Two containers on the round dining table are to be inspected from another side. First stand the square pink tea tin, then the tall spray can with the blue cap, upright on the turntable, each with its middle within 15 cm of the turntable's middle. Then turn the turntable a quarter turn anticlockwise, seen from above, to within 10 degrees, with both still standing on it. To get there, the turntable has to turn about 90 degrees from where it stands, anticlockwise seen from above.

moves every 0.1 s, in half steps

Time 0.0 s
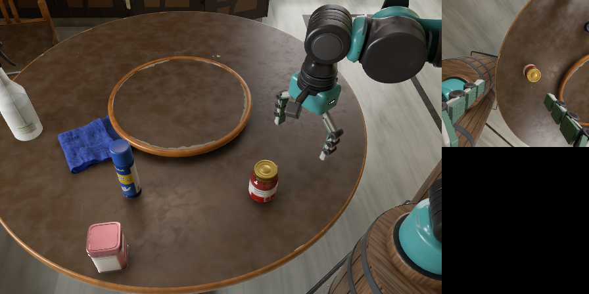C549 R544649387500600500436500577116

R502498499
R492502497499502503500
R477508491498502505500
R458518484495506510500
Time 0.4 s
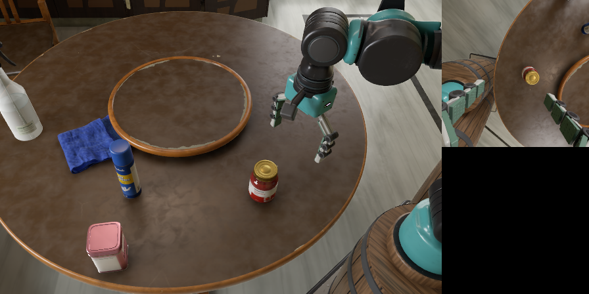C549 R541651386497600499437499578116

R435528476493510515500
R420534470491512521500
R411538470488512526500
R411538468487514528500
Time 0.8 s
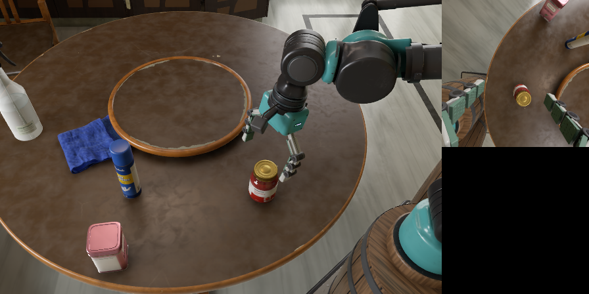C549 R523659380482598493445496583116

R411538468487516528500
R411538468488516530500
R411538468486516531500
R411538468486516531500
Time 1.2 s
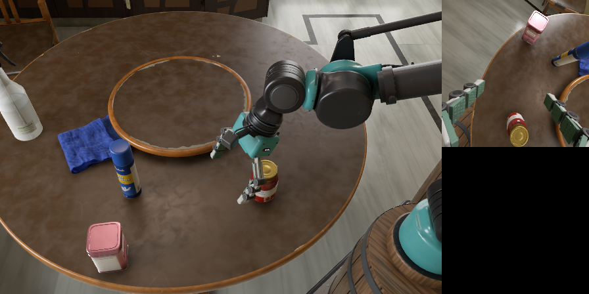C549 R503668373461591487456494590116

R411538468486516531500
R411538470486516531500
R412540471488516530500
R411540470488516530500
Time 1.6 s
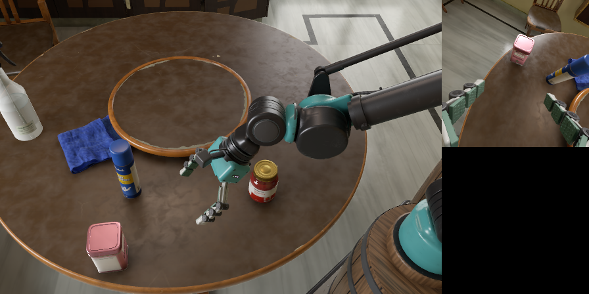C549 R483678366440579485469494595116

R411540470487516528500
R415542473487514527500
R417544474488514526500
R428540478491512523500
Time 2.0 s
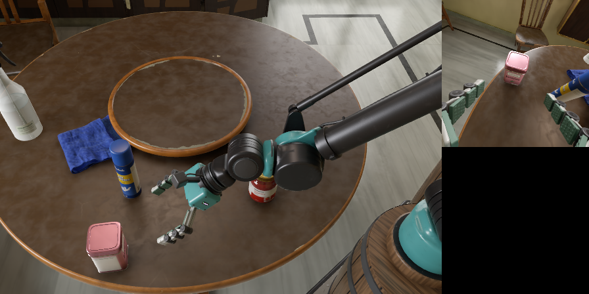C549 R465688360425565486480498598116

R440534482494508517500
R457526489494506513500
R473518491497504508500
R488510496500502504500
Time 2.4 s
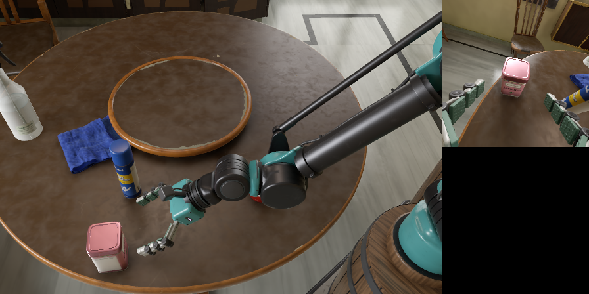C549 R456694358419558487484500599116

hold
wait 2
R502496499
hold
R502492499
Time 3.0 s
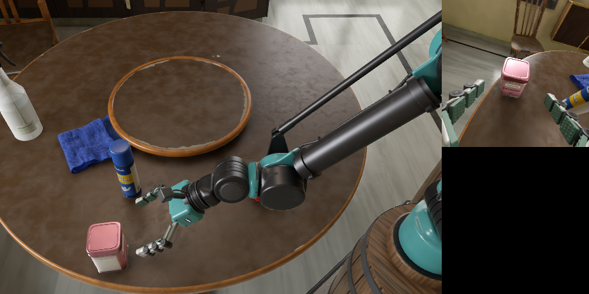C549 R455694358419557488484500599116

hold
hold
hold
R492506497
R481520494498500501486
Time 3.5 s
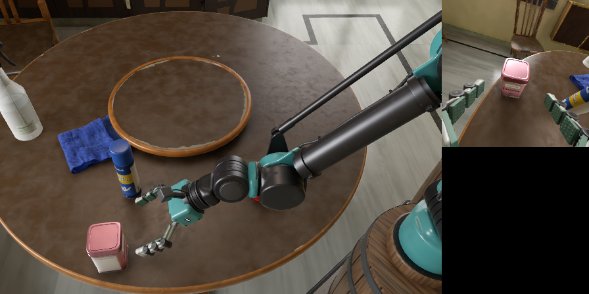C549 R455694358419557487484500599116

R462538491
R451550489
R446554488
R449550490
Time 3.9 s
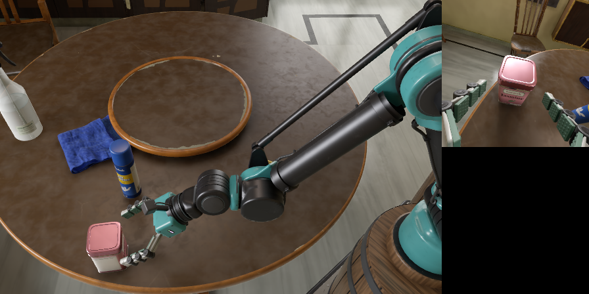C549 R446703356419557487485501599111

R458542490
R467532493502500499460
R479520495500500500460
R488510496500500500460
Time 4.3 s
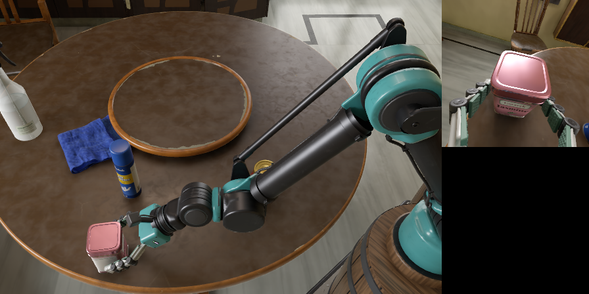C549 R437713354419557487485500599086

R496502500500500500460
R500498500500500500460
R503498501500500500490
R502498499500500500490
R502498499500500500490
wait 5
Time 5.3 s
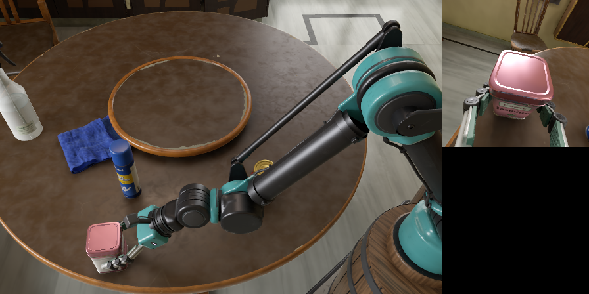C549 R436713354419557487485500599072

R503480501
R506458504
R521432516500504500500
R537418529500508500500
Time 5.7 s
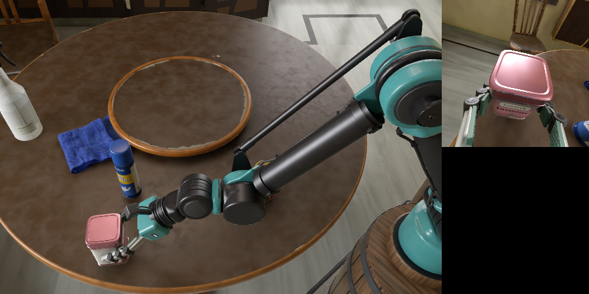C549 R438704357419558489486500599072

R556422545501510502500
R568436555501510502500
R574448564501512502500
R575458568500512500500
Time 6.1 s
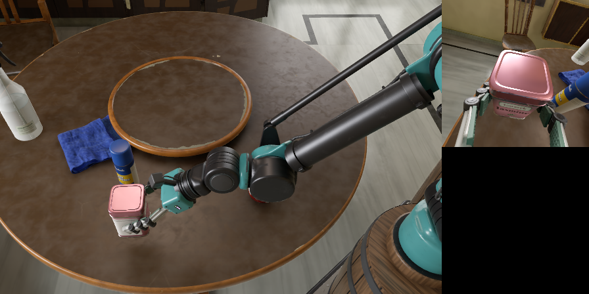C549 R453691369418558495494500600072

R570468578500512500500
R562474585501512502500
R554480591501514502500
R545484596500514500500
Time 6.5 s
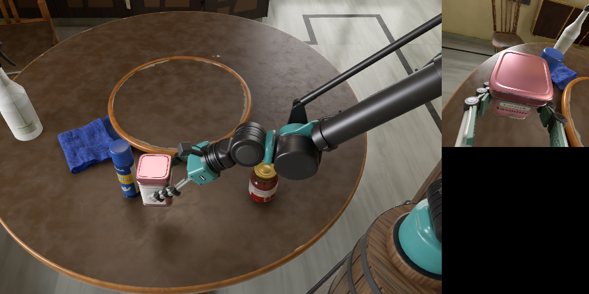C549 R465687388418557503503500600072

R538488601500514500500
R534490605500514500500
R530492606502516499500
R525494606502516499500
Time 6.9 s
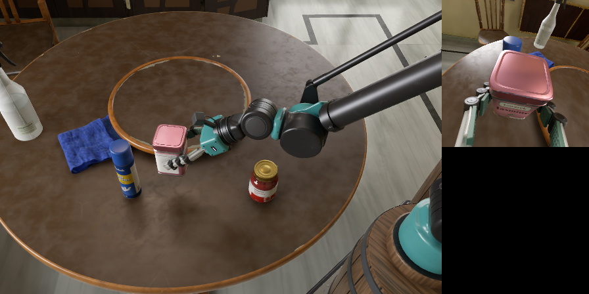C549 R472686411419558511514500599072

R523496605501516502500
R519498606501514502500
R517498607502514499500
R515500608502516499500
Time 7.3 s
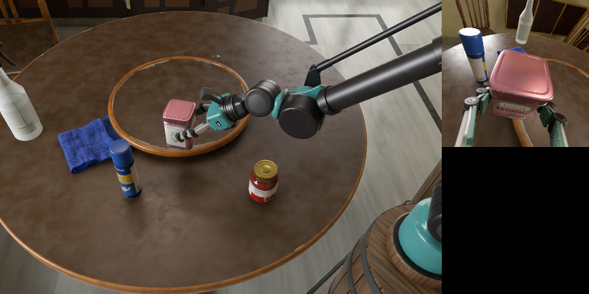C549 R476686434420557519524500597072

R513500608500516500500
R513502608500514500500
R512502609502514499500
R513502606502514499500
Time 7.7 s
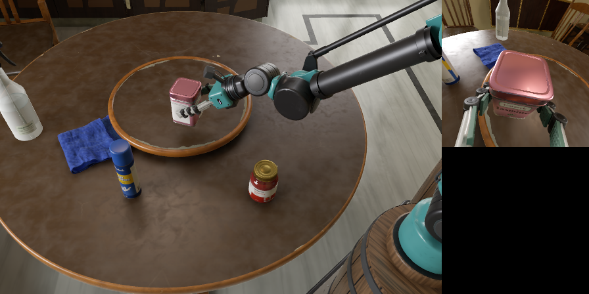C549 R478687458423558527533500594072

R513502606500514500500
R511504607501514502500
R511506607503514501500
R513506606502514499500
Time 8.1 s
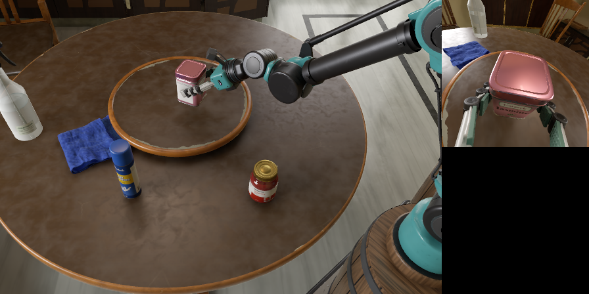C549 R480689481426557535542500591072

R512508605500512500500
R511510601500512500500
R510514588501510502500
R509516569503508501500
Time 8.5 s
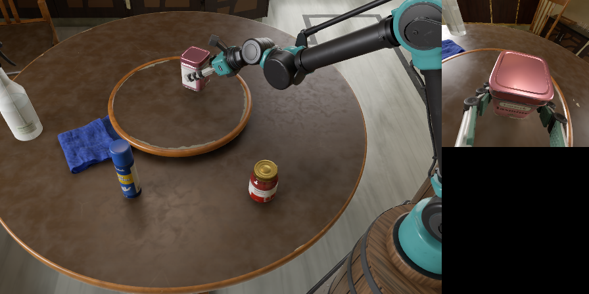C549 R482693502428557540549501587072

R507516547502506499500
R506514526
R504506509500502500500
R503500501
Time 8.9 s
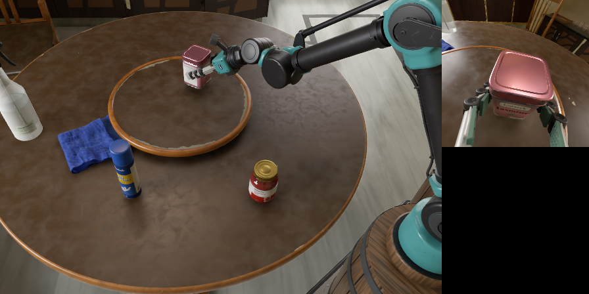C549 R483696507430558542551500586072

hold
hold
R500510500
R499522498
R499528498
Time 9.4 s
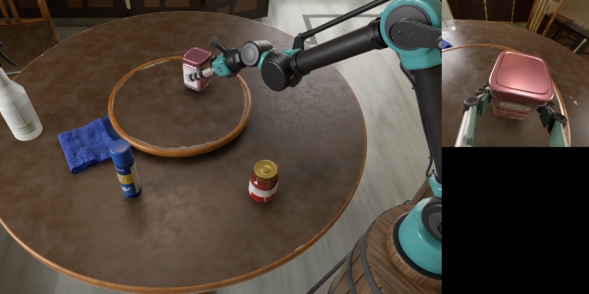C549 R483699507430557542551500586072

R501526497
R502518499
R502510499
hold
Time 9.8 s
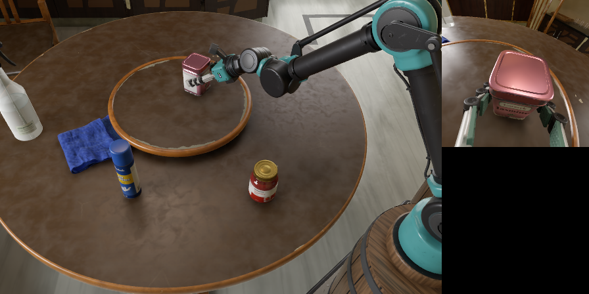C549 R482704507429557542551500586072

R502500499
hold
hold
R502502499500500500533
hold
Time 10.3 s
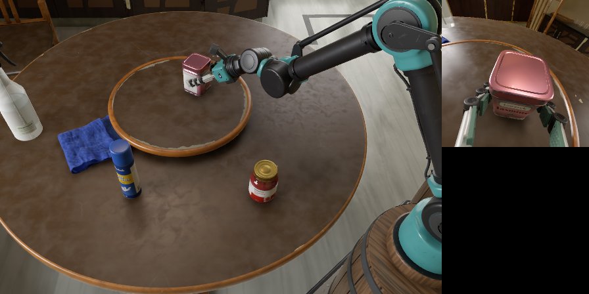C549 R482704507429557542551500586073

hold
R500498500
hold
hold
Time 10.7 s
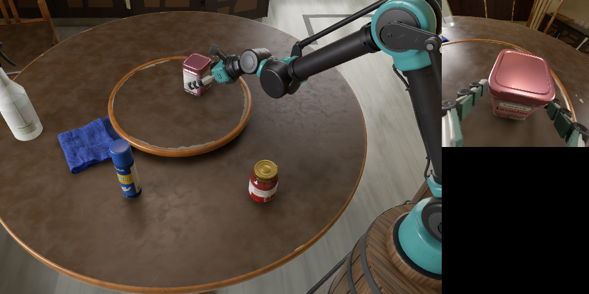C549 R482704507429557542551500586105

hold
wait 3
R516486492
R531474480
R546458463
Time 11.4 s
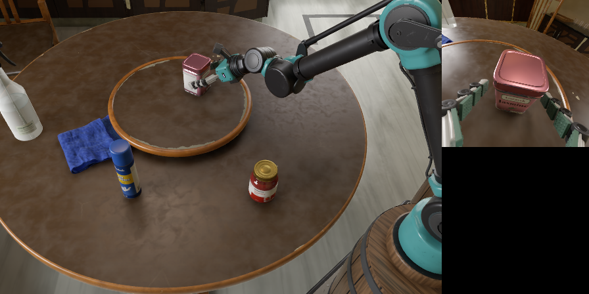C549 R486701504429557542551500586105

R551450448500498500500
R539452427500496500500
R516458408500494500500
R498468398500492500500
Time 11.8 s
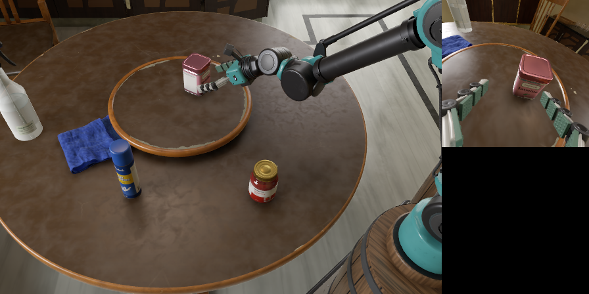C549 R493692487428557540548500588105

R488474395500490500500
R481480394500490500500
R476482393500488500500
R473484395498488501500
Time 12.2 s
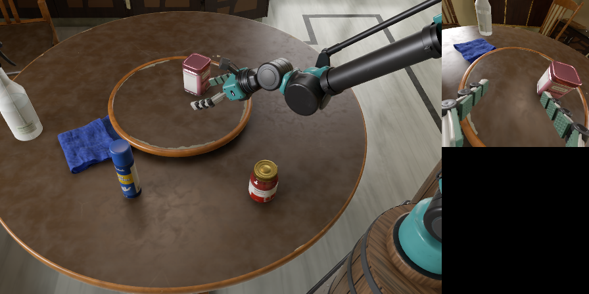C549 R488688464426558534542499591105

R469486396498488501500
R467488397500488500500
R467488397500488500500
R467488397499488503500
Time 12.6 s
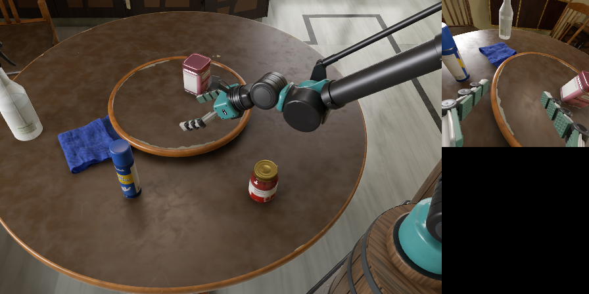C549 R481686442423558528534500594105

R465490398499488503500
R463492398500488500500
R463490398500488500500
R465490398498490501500
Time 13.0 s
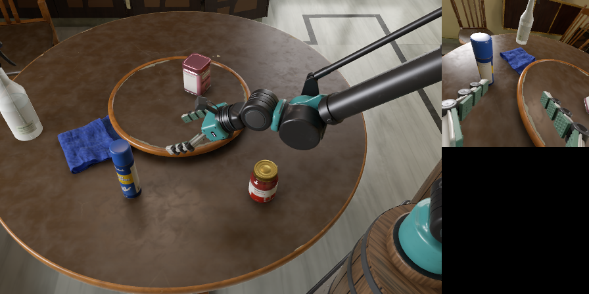C549 R473684420421557522527499596105

R467490401498490501500
R469492413498490501500
R476494430
R483494451500496500500
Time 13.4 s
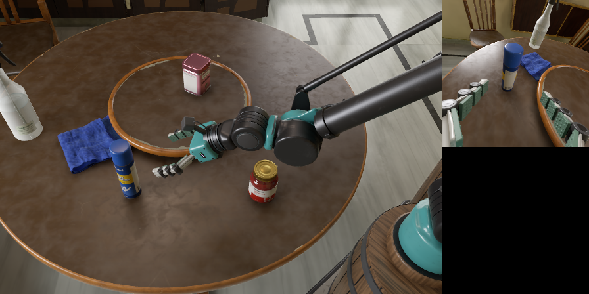C549 R466683402420558518522500597105

R490494468501496502500
R495496482
hold
hold
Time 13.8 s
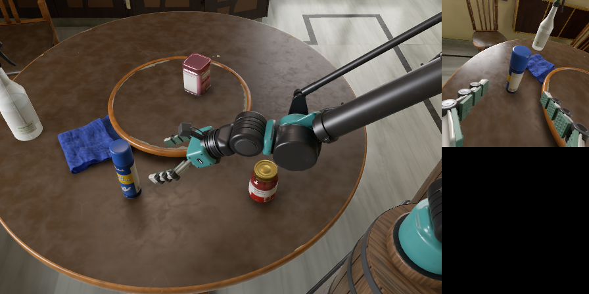C549 R465683399420557517521500598105

hold
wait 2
R504496500
hold
hold
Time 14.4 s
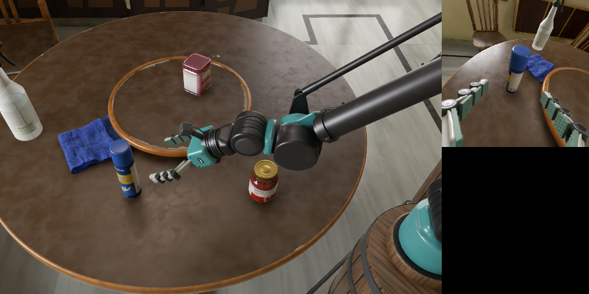C549 R465683399420557517521500598105

hold
R488504502
R474514506500500500473
R452528510
R434536512
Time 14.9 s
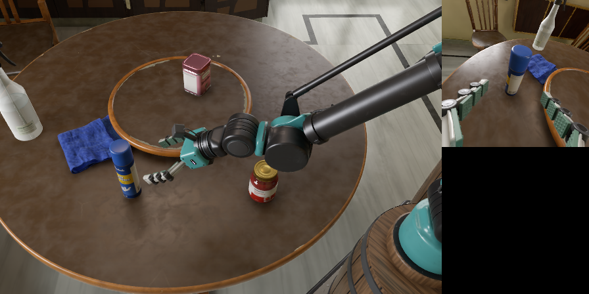C549 R459687401420557517521500598105

R428540514
R435536514
R447530512
R458522507500500500460
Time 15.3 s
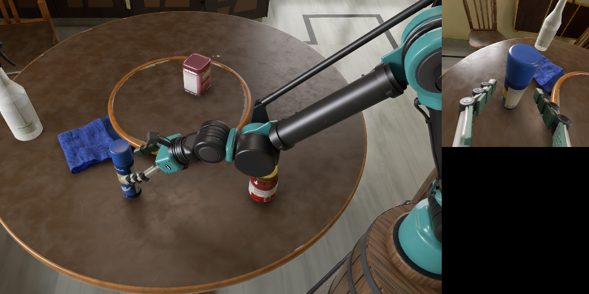C549 R445696404420557517521500598078

R472514504500500500460
R484506504500500500460
R494500502500500500460
R500498500500500500460
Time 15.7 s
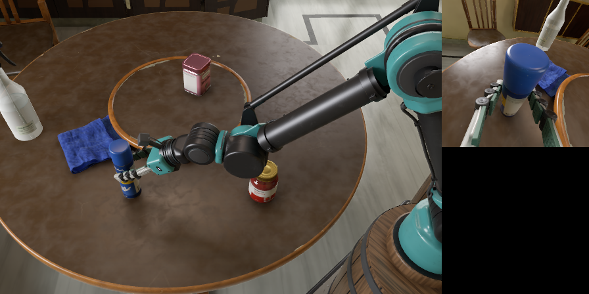C549 R440698404420557517521500598052

R500498500500500500490
R500498500500500500490
R500498500500500500490
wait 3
R502480499
R501458504
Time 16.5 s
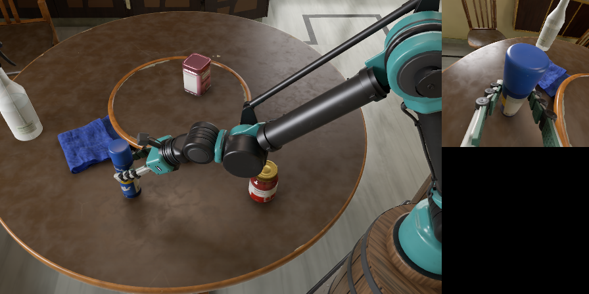C549 R440698405420558517521500598051

R507432519
R517414539501502502500
R522418564501504502500
R526436584501506502500
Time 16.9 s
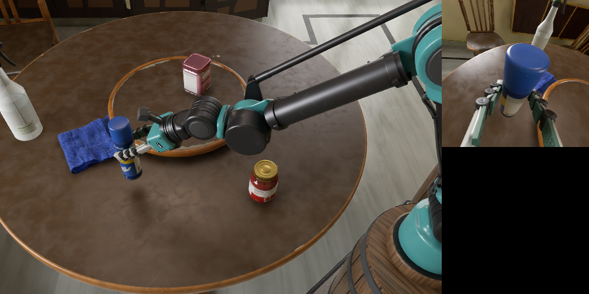C549 R442682413421558518522500598051

R529456598501506502500
R531470604501508502500
R532480606501508502500
R532486606501508502500
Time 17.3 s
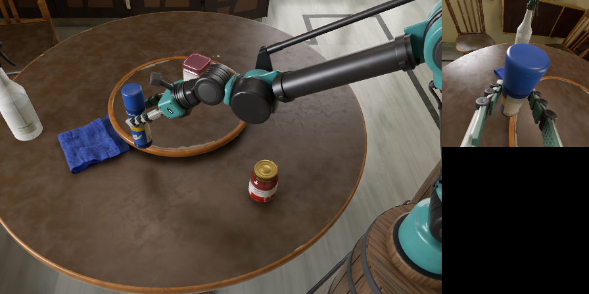C549 R448676435421558521527500596051

R532490606501506502500
R532494606503506501500
R532498606502508499500
R530500602500508500500
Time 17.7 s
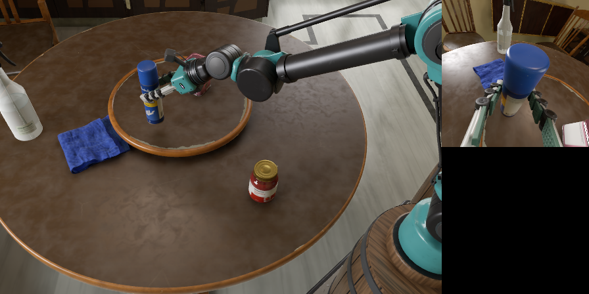C549 R454676458422558525531500595051

R527506588
R522512569501504502500
R516514543
R509514522
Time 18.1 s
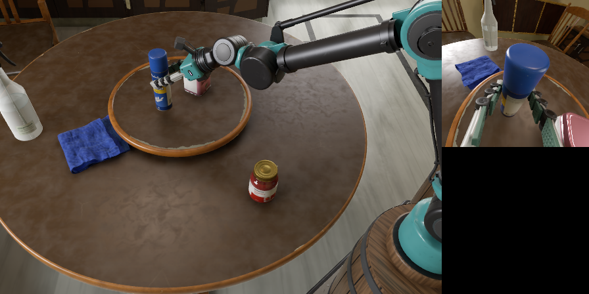C549 R459679474423557527534501594051

R505506509
hold
hold
hold
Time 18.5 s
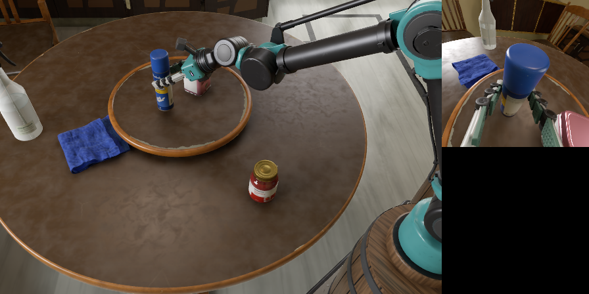C549 R459680475423557528534500594051

hold
hold
R501494497
R500494496
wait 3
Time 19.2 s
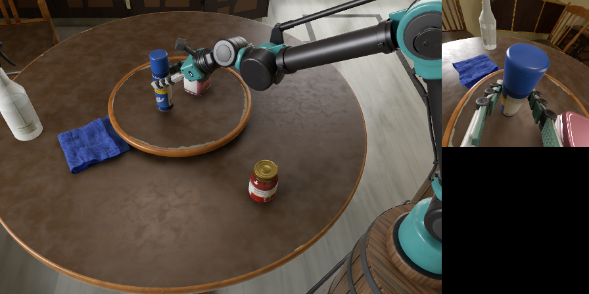C549 R459680475423557528534500594051

R504504500
R504516500
R503522501
R502522499
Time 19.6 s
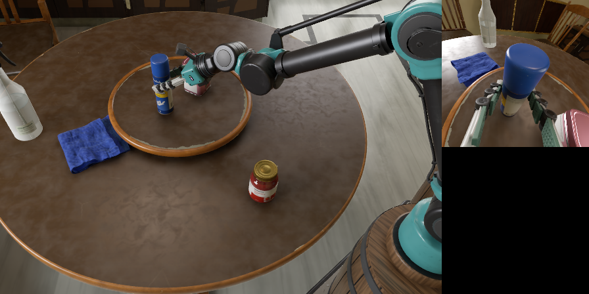C549 R459685475423557528534500594051

R504520499
R504514499
R504508500
R504504500
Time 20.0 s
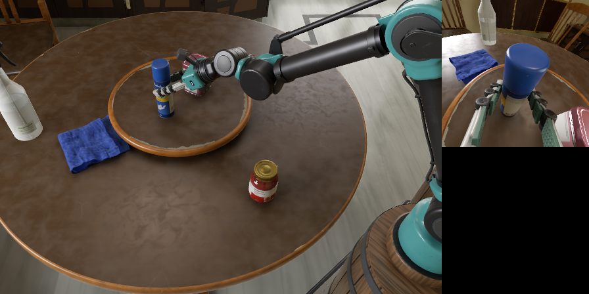C549 R459688475422557528534500594051

hold
hold
hold
R500502500499502498533
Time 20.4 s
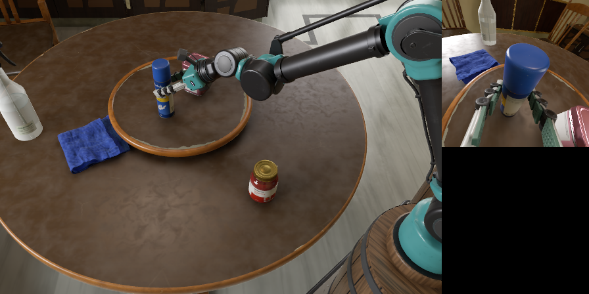C549 R459688475423557528534500594051

hold
hold
hold
hold
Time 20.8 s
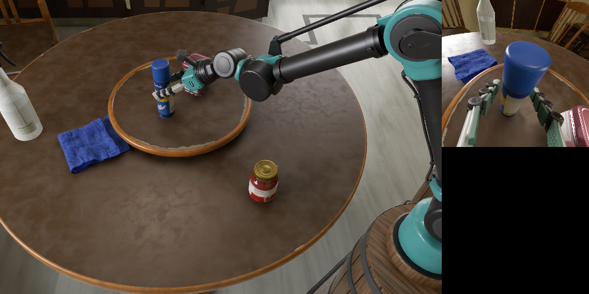C549 R459689475423557528535500594072

R504494499
hold
hold
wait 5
R503498501
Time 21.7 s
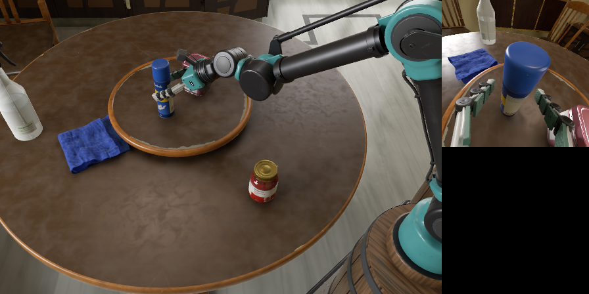C549 R459689475423558528534500594084

hold
hold
hold
R519496493
R537496484
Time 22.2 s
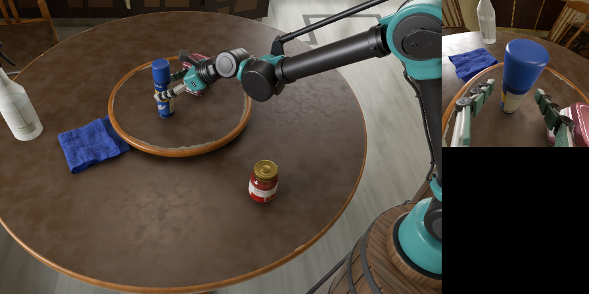C549 R462689474423558528535500594084

R552498474497506497500
R557504463492514490460
R548510456488522485460
R533514453485526482460
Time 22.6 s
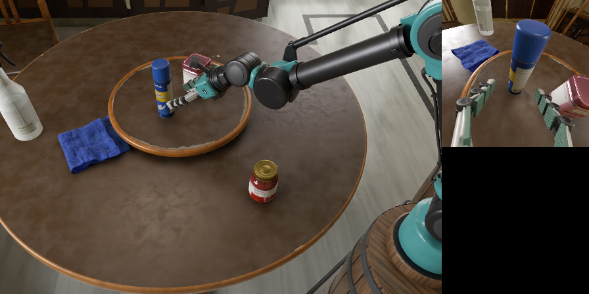C549 R472691466431565533546504589080

R521516454484528480500
R513516455483530479460
R507516457482530481460
R504518456482528481460
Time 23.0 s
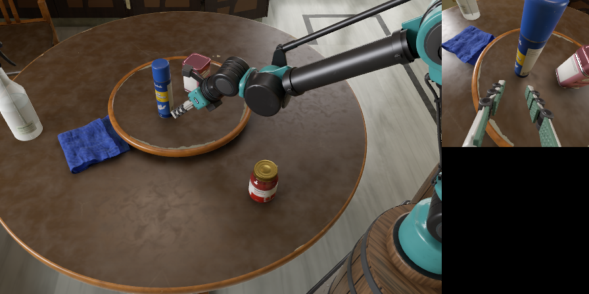C549 R474695457450578537565506576043

R503520456484528480460
R503522458484530480461
R502526461482528481500
R504532464482526481500
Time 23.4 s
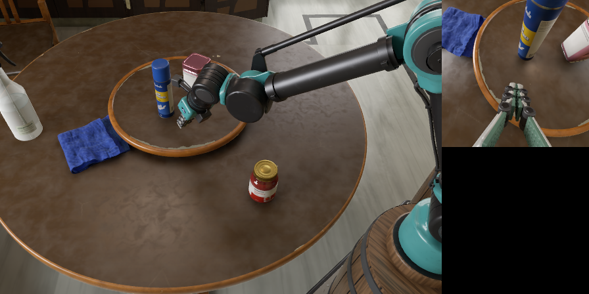C549 R475701448469589535580504560000

R504536471485524484500
R502534478488522485500
R502534489489516489500
R502532495493510494500
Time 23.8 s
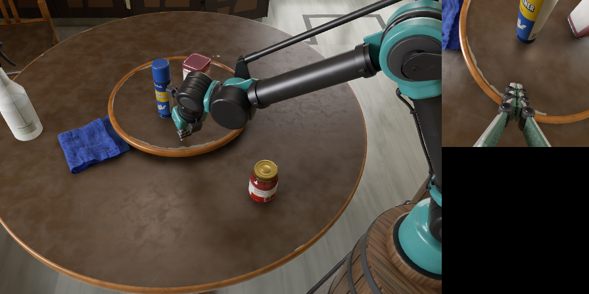C549 R475710444483594531588501547000

R504526499497504497500
R502516499
R502506499
hold
R500508500
hold
R502508499
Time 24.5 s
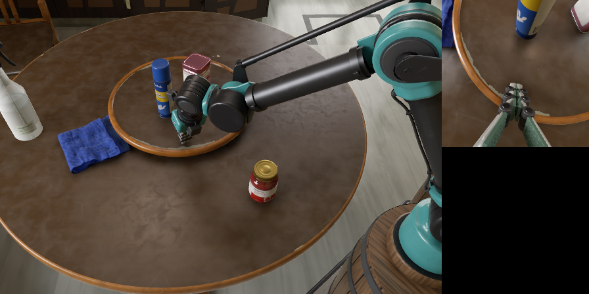C549 R475712444484594530589500546000

R507508502500496500500
R516508502500492500500
R526508505500486500500
R535508508500480500500
